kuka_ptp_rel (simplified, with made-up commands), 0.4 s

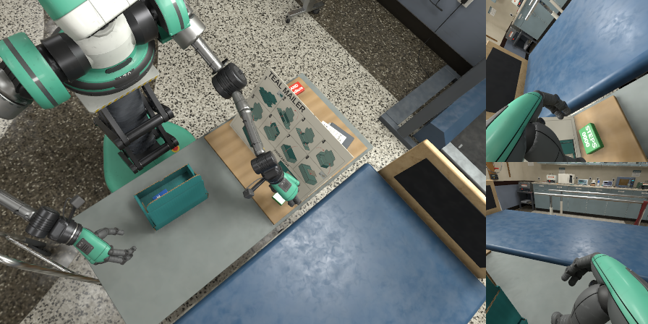R joints 1 68 3 114 79 -40 32, 514 -284 173, 16 57 -81, 99 -8 13, 49, tips 15 15 124, 24 79 126, 7 79 126, -10 40 66, -21 40 59. L joints 63 16 -41 60 11 -77 33, 696 212 93, -5 22 -97, -98 -21 1, 69, tips 15 -5 124, 24 -88 126, 6 -89 126, -10 -41 66, -21 -39 60. Torso joints 240. Base. Camera 759 -186 1141, -21 32 -92, 64 76 12

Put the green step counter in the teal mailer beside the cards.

R: PTP_REL {A1 0.34, A2 -0.03, A3 -0.32, A4 -0.13, A5 -0.03, A6 -0.04, A7 -0.01}
R: GRIP(49.4)
L: PTP_REL {A1 -2.60, A2 0.72, A3 -0.22, A4 -1.88, A5 0.90, A6 6.31, A7 -2.95}
L: GRIP(68.6)
